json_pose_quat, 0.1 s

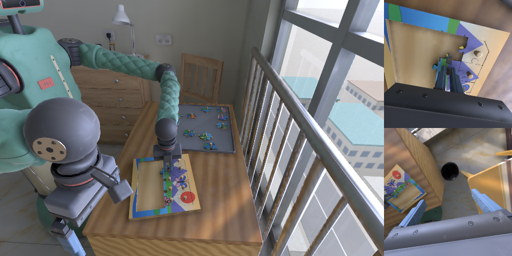R 828 -595 324, 0 0 -100, 0 -100 0, 110. L 792 -160 31, 0 0 -100, 92 39 0, 10. Base. Camera 1053 -779 702, -21 80 -56, 96 26 2
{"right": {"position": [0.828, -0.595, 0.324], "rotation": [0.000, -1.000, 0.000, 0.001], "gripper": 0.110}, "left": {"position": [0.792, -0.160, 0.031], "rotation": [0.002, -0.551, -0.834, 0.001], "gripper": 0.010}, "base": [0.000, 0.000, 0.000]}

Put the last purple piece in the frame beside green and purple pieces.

{"right": {"position": [0.828, -0.595, 0.325]}, "left": {"gripper": 0.026}}
